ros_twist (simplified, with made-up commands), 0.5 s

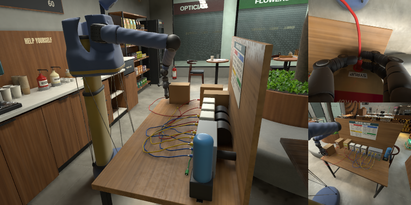R 585 49 41, 10 -4 -99, 18 98 -2, 6, tips 0 -16 158, 15 11 159, -15 14 159. Base. Camera 543 -1743 637, -5 94 -34, 100 4 -5

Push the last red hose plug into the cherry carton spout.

twist: {linear: {x: -0.005, y: 0.002, z: -0.003}, angular: {x: 0.00, y: 0.00, z: 0.00}}
gripper: {position: 0.000}
thumb: {thumb_x: 0.000, thumb_y: -0.036, thumb_z: 0.019}
index: {index_x: 0.000, index_y: 0.035, index_z: 0.013}
middle: {middle_x: 0.000, middle_y: 0.030, middle_z: 0.012}
cmd_vel: {linear: {x: 0.000, y: 0.000}, angular: {z: 0.000}}
